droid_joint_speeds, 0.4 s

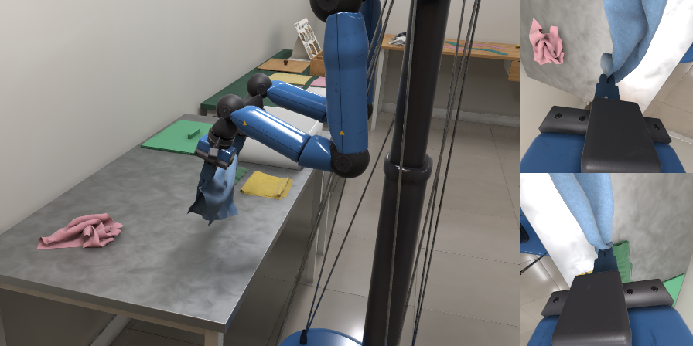R joints -29 -10 120 -3 -92 -62, 396 -55 1005, 29 11 -95, 96 -1 29, 2. L joints -7 -16 126 -2 -91 -83, 395 186 1006, 32 0 -95, -95 0 -32, 2. Torso joints 842. Base. Camera -127 1472 1612, 26 -89 -38, -96 -29 4

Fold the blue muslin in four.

[0.07, 0.12, -0.32, 0.04, 0.13, -0.06, 1.00, 0.07, 0.17, -0.37, 0.03, 0.04, 0.03, 1.00, 0.000, 0.000, 0.000, 0.000]
